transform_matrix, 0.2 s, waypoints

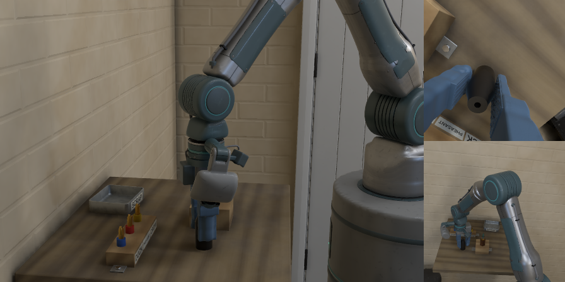R 300 430 35, 0 0 -100, -66 75 0, 30. Camera -118 1258 449, 43 -87 -25, -90 -44 0
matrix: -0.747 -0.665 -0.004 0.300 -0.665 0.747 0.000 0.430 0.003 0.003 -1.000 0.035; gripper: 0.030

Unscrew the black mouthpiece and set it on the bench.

matrix: -0.746 -0.666 -0.004 0.300 -0.666 0.746 -0.001 0.430 0.004 0.002 -1.000 0.033; gripper: 0.001
